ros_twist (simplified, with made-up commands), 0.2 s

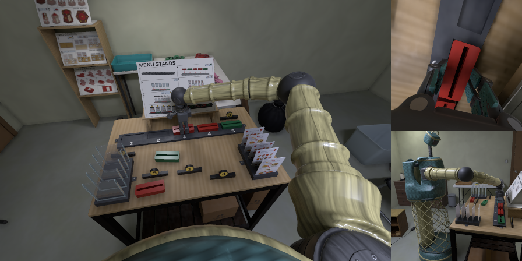R 823 -189 18, 9 -5 -99, 98 -15 9, 49. Base. Head -19 44. Camera 128 -27 679, 68 -23 -69, -32 -95 0

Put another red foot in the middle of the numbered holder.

twist: {linear: {x: -0.010, y: 0.015, z: -0.016}, angular: {x: 0.01, y: 0.05, z: 0.00}}
gripper: {position: 0.036}
cmd_vel: {linear: {x: 0.000, y: 0.000}, angular: {z: 0.00}}
head: {pan: 0.00, tilt: 0.00}
